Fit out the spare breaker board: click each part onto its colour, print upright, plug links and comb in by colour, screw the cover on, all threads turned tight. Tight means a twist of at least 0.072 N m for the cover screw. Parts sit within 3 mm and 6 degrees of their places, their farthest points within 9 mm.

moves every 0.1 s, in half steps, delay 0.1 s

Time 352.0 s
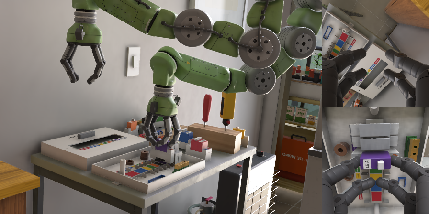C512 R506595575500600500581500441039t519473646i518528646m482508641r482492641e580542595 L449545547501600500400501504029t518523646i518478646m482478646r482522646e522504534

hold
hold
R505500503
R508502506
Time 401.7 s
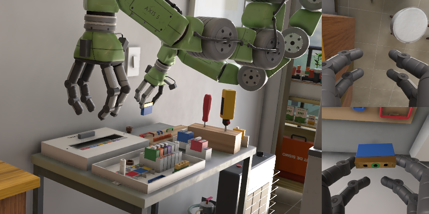C512 R491581655464590524447501415055t518465647i518536647m482518644r482481644e585545618 L471545456500600500586500450039t518528646i518473646m482473646r482528647e528509500

R532494394499504499500t500512498i500483497m500502500r500499500
R532494394t500515497i500479496m500496499r500504499
R529494394500504500500t500517496i500476494m500492497r500508497
R527494392500504500500i500475494m500492498r500508498
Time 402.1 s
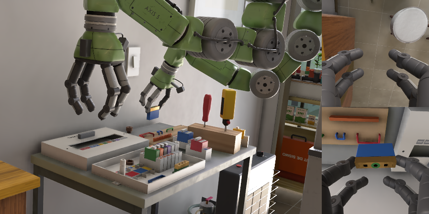C512 R497579632465590525444501417055t518466647i518536647m482517643r482482643e592548609 L471545456500600500586500450039t518528646i518473646m482473646r482528647e528509500

R525494392i500476495m500496499r500504499
R520496394497502500500t500514497i500478495m500501501r500499501
R517500393497502500500t500512498i500481497m500505502r500495502
R515500393500502500500t500510498i500484497m500507502r500492502
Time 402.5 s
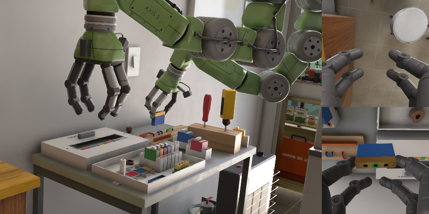C512 R501579609465590525443500418055t518466647i518536647m482515643r482485643e595549603 L471545456500600500586500450039t518528646i518473646m482473646r482528647e528509500

R510502392500502500500t500509499i500486498m500508502r500492502
R508504391
R505506391t500512498i500482497m500499500r500501500
R503506393t500516497i500477495m500492498r500508498
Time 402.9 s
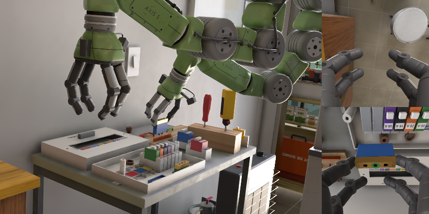C512 R503580586465590526442501419055t518465647i518536647m482522645r482478645e593548595 L471545456500600500586500450039t518528646i518473646m482473646r482528647e528509500

R503506393497502500500t500517496i500475494m500490497r500510497
R503506393i500476494m500493497r500507497
R503508395t500514497i500479496m500501500r500499500
R503516401t500511498i500483497m500507502r500493502
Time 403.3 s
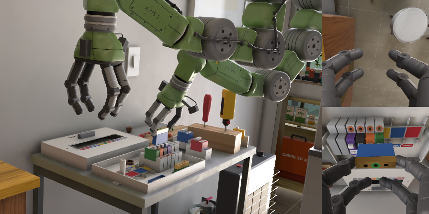C512 R503582563466590526441501420054t518466647i518536647m482513642r482486642e588544586 L471545456500600500586500450039t518528646i518473646m482473646r482528647e528509500

R504530414499500501500t500509498i500486498m500510503r500490503
R504544432t500508498i500488498m500509502r500491502
R504554456t500509498i500486497m500504501r500496501
R503558479t500513497i500480496m500496499r500504499
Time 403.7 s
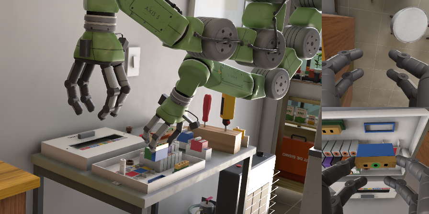C512 R503591547466590526440501420055t518465647i518536647m482523645r482477645e586542578 L471545456500600500586500450039t518528646i518473646m482473646r482528647e529509500

R503552495t500517496i500475494m500490497r500510497
R501536501m500490497r500510497
R503520503i500475494
Rt500515497i500477495m500499500r500501500
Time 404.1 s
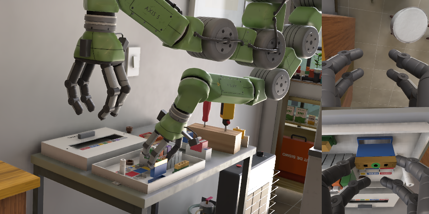C512 R503599546466590526440500420054t518466646i518536647m482514642r482486642e586542578 L471545456500600500586500450039t518528646i518473646m482473646r482528647e529509500

Rt500514497i500479495m500503501r500497501
Rt500512498i500482497m500506502r500494502
Rt500510498i500484497m500507502r500493502
Rm500506502r500494502
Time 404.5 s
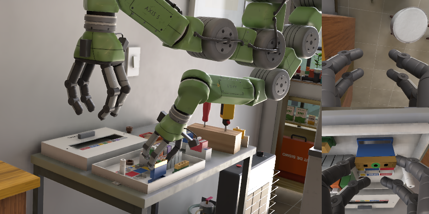C512 R503599546466590525440500420055t518465647i518536647m482518643r482482644e586542578 L471545456500600500586500450039t518528646i518473646m482473646r482528647e529509500

Rt501512498i500482497m500501501r500499501
Rt501515497i500478495m500495499r500505499
Rt500517496i500475494m500492497r500508497
R504500502500502500500i500476494
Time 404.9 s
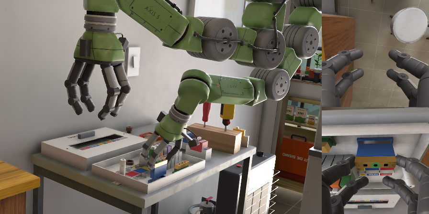C512 R503599546466590525440500420055t519466647i518536647m482516643r482483643e586542578 L471545456500600500586500450039t518528646i518473646m482473646r482528647e529509500

R506502500500502497500t500515497i500478495m500499499r500501499
R506504500t500513497i500480496m500504501r500496501
R503504500t500511498i500483497m500506502r500494502
Ri500484497m500506502r500494502
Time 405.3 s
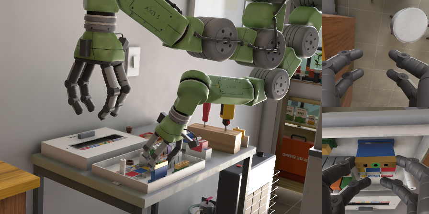C512 R504600546467591526440501420055t518466647i518536647m482517643r482483643e585542578 L471545456500600500586500450039t518528646i518473646m482473646r482528647e529509500

R501502501t500512498i500482497m500502501r500498501
R501504501t500513498i500480496m500498500r500502500
R503504500t500515497i500477495m500495499r500505499
R503502500t500516497
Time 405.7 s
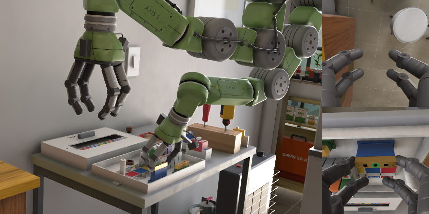C512 R503601547467591526440501420055t518466647i518536647m482517644r482482644e585542578 L471545456500600500586500450039t518528646i518473646m482473646r482528647e529509500

R504504502t500515497i500478495m500498499r500502499
R504504502t500513497i500481496m500502500r500498500
Rt500511498i500483497m500505501r500495501
Rt500510499i500485498m500506502r500494502
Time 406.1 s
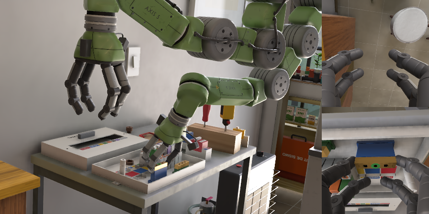C512 R503602546467591526440500420055t518465647i518536647m482517643r482483643e585542578 L471545456500600500586500450039t518528646i518473646m482473646r482528647e529509500

Rt500511498i500484497m500504501r500496501
R504502502t500513497i500481496m500499499r500501499
R504494502t500515497i500479496m500495499r500505499
R503486500t500516497i500477495m500493498r500507498
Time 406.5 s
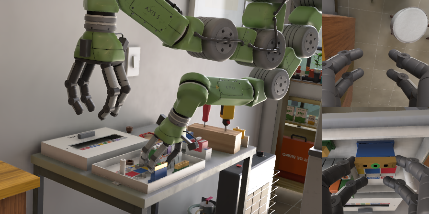C512 R503601547467591526440501420055t518465647i518536647m482519643r482481643e585542578 L471545456500600500586500450039t518528646i518473646m482473646r482528647e529509500

R501484501t500517496i500476494
Rt500515496i500477495m500498499r500502499
R503496500t500513497i500480496m500503501r500497501
Rt500511498i500483497m500506502r500494502
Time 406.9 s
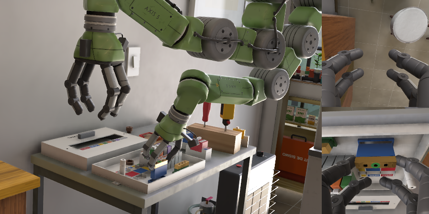C512 R503600547467591526440501420054t518466647i518536647m482514642r482485642e585542578 L471545456500600500586500450039t518528646i518473646m482473646r482528647e529509500

Rt500510498i500485497m500507502r500493502
hold
Rt500512498i500482497m500501500r500499500
Rt500515497i500478495m500495498r500505498
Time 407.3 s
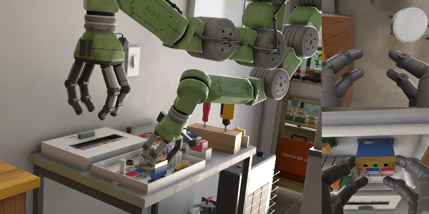C512 R503599546467591526440501420055t518465647i518536647m482521644r482479644e585542578 L471545456500600500586500450039t518528646i518473646m482473646r482528647e529509500

Rt500517496i500475494m500492497r500508497
R504500502500500503500
R504502502i500476494m500496499r500504499
R504502502t500515497i500478495m500501501r500499501
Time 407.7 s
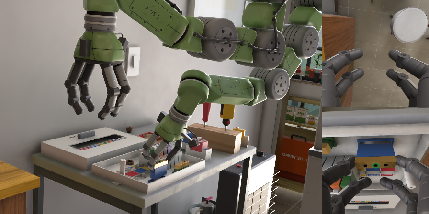C512 R503600547466590526440500420054t518466647i518536647m482513642r482486642e586542578 L471545456500600500586500450039t518528646i518473646m482473646r482528647e529509500

R503502500500498500500t500513498i500480496m500504502r500496502
R503504500t500512498i500482497m500506502r500494502
Rt500511498i500484497m500506502r500494502
R503502500t500510498
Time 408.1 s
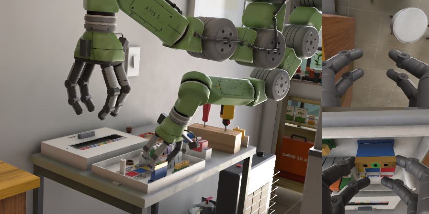C512 R503601546466591526441500420055t518465647i518536647m482518644r482482644e586543578 L471545456500600500586500450039t518528646i518473646m482473646r482528647e529509500

R503504500t500512498i500483497m500501500r500499500
R504504502t500513497i500480496m500497499r500503499
R501504501t500515497i500478496m500495499r500505499
Ri500478495m500496499r500504499
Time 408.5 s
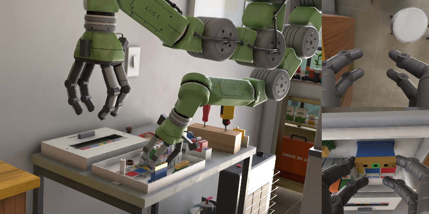C512 R503602546466590525440500420055t518466647i518536647m482518643r482482644e586542578 L471545456500600500586500450039t518528646i518473646m482473646r482528647e529509500

hold
R504502502t500513497i500480496m500501500r500499500
Rt500512498i500482497m500503501r500497501
Rt500514497i500480496m500501500r500499500
R504508502t500522494i500467490m500489495r500511495
R504512502t501531490i500457484m500477489r500523489
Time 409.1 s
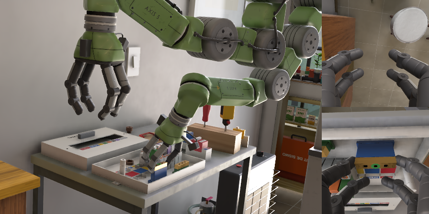C512 R503602546466591525440500420054t518466647i518536647m482517643r482483643e586542578 L471545456500600500586500450039t518528646i518473646m482473646r482528647e529509500

R504516502i500457484
R507520502t501530490m500489495r500511495
R508524503t500527492i500461487m500495499r500505499
R511530503t500526493i500464489m500497500r500503500
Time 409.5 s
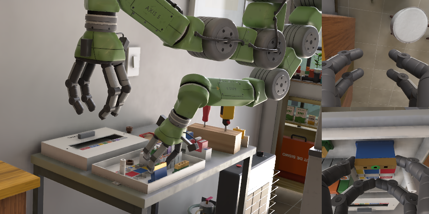C512 R503602546465590525441500420053t518466646i518535646m482506638r482494639e585542578 L471545456500600500586500450039t518528646i518473646m482473646r482528647e528509500

R511534503t500524493i500466490m500498500r500502500
R512536505t501523494i500467491m500499500r500501500
Rt501522495i500469492m500501500r500499500
R514526504t501522495i500470492
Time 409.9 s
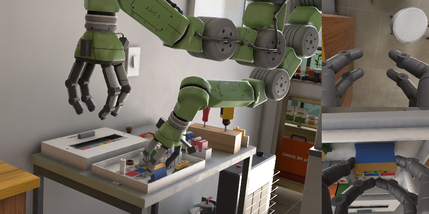C512 R503604547465590525440499420054t517466646i518535646m482506640r482493640e586542578 L471545456500600500586500450039t518528646i518473646m482473646r482528647e528509500

Rt501521495m500501500r500499500
Rt501522495
Rt501523494i500468491m500498499r500502499
R518526502t501524494i500467491m500497499r500503499
